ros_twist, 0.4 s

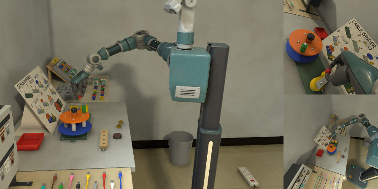R 605 -174 967, 1 0 -100, 71 71 1, 5, tips 15 33 124, 16 61 125, 7 44 66, -10 42 58, -21 41 53. Base. Camera 134 1171 1456, 8 -94 -32, -99 -10 3

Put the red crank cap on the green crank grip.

twist: {linear: {x: -0.097, y: 0.182, z: 0.055}, angular: {x: -0.01, y: -0.01, z: 0.32}}
gripper: {position: 0.000}
thumb: {thumb_x: 0.000, thumb_y: 0.000, thumb_z: 0.000}
index: {index_x: 0.000, index_y: 0.000, index_z: 0.000}
middle: {middle_x: 0.000, middle_y: 0.000, middle_z: 0.000}
ring: {ring_x: 0.000, ring_y: 0.000, ring_z: 0.000}
little: {little_x: 0.000, little_y: 0.000, little_z: 0.000}
cmd_vel: {linear: {x: 0.000, y: 0.000}, angular: {z: 0.000}}
